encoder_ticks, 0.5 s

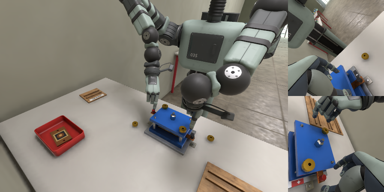R joints 135 27 37 133 26 20 -31, 428 -90 897, 0 0 -100, 85 52 0, 28, tips 12 12 104, 13 67 105, 5 36 62, -8 34 55. L joints 120 -6 8 72 -47 -82 -118, 453 82 907, 0 1 -100, 99 11 0, 28, tips 13 -11 105, 13 -68 105, 5 -37 62, -8 -34 55. Torso joints 682. Base. Camera 853 128 1239, -71 -45 -54, -55 84 2
3587,2353,2471,3557,2341,2272,1697,28,12,12,104,13,67,105,5,36,62,-8,34,55,3418,1979,2134,2862,1508,1119,704,28,13,-11,105,13,-68,105,5,-37,62,-8,-34,55,682,0,0,2048

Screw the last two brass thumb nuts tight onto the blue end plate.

3489,2429,2337,3282,2084,1825,1036,28,12,11,105,13,67,105,5,37,62,-8,34,54,3514,2075,2041,3159,1582,1459,837,29,13,-12,105,12,-68,105,5,-37,62,-8,-34,56,682,0,0,2048
